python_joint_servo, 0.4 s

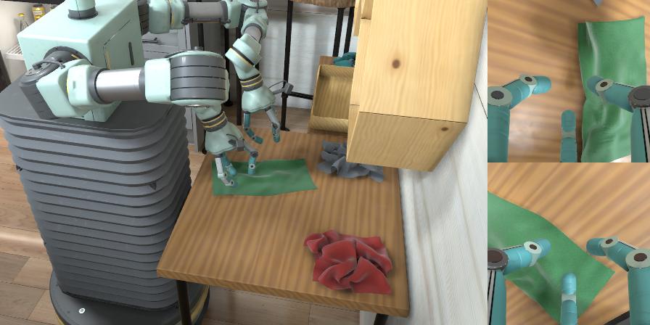R joints 109 15 -125 132 -140 81 84, 414 -77 68, 38 -5 -93, -89 -28 -35, 45, tips 0 -31 146, 27 15 146, -26 15 146. L joints 82 38 -92 127 -150 96 18, 464 109 70, 36 -14 -92, 65 -67 36, 45, tips 0 31 147, 26 -15 147, -26 -15 147. Torso joints 261. Base. Camera 618 -999 846, -16 77 -62, 98 20 0
right.servo_j([1.906, 0.262, -2.185, 2.313, -2.443, 1.422, 1.470])
right.gripper.move(0.045)
right.move_thumb(0.000, -0.031, 0.146)
right.move_index(0.027, 0.015, 0.146)
right.move_middle(-0.026, 0.015, 0.146)
left.servo_j([1.433, 0.669, -1.606, 2.224, -2.610, 1.671, 0.317])
left.gripper.move(0.045)
left.move_thumb(0.000, 0.031, 0.147)
left.move_index(0.026, -0.015, 0.147)
left.move_middle(-0.026, -0.015, 0.147)
torso.move(0.261)
base.move(0.000, 0.000, 0.000)

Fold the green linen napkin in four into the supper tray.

right.servo_j([1.912, 0.348, -2.248, 2.256, -2.458, 1.216, 1.229])
left.servo_j([1.412, 0.551, -1.631, 2.266, -2.760, 1.864, 0.609])
left.move_index(0.026, -0.016, 0.146)
left.move_middle(-0.026, -0.016, 0.147)
